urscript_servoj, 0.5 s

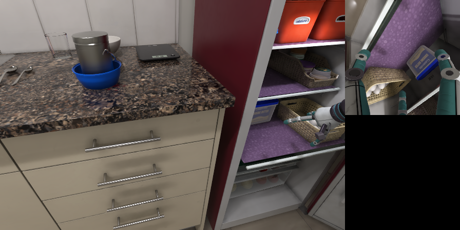R joints -7 44 132 -32 -2, 470 49 733, 59 7 -81, 80 14 59, 119, tips 0 -68 123, 59 34 123, -59 34 123. Torso joints 499. Camera 45 652 1162, 80 -20 -56, -24 -97 0
servoj([-0.1175, 0.7710, 2.2977, -0.5604, -0.0413])
rq_move(0)
set_thumb([0.000, -0.068, 0.123])
set_index([0.059, 0.034, 0.123])
set_middle([-0.059, 0.034, 0.123])
set_torso([0.499])

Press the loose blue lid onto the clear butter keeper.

servoj([-0.1309, 0.6616, 2.4474, -0.5808, -0.0641])
set_index([0.059, 0.035, 0.123])
set_middle([-0.060, 0.034, 0.124])
